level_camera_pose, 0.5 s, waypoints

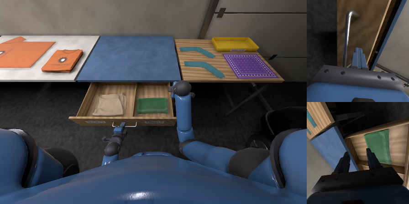R 137 551 442, 0 82 58, -17 57 -81, 50. L -219 721 269, 0 53 85, 0 -85 53, 0. Base. Head 0 57. Camera 1461, 0 84 54, 100 0 0
R534638360500582558483557419050 L445680317500553585500415553000 B500500500 E500500

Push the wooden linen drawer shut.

L445680319500553585500415553000
